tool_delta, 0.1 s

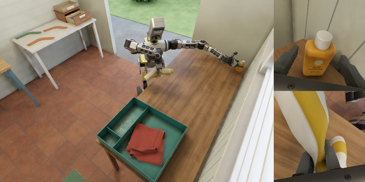R 147 1003 1141, 1 100 0, -15 0 99, 19. L 1015 1077 1302, 91 41 5, 5 0 -100, 81. Base. Camera 1180, -4 74 67, 100 5 0

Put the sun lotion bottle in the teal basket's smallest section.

R500500500500500501495 L500500514504500498500 B500500500
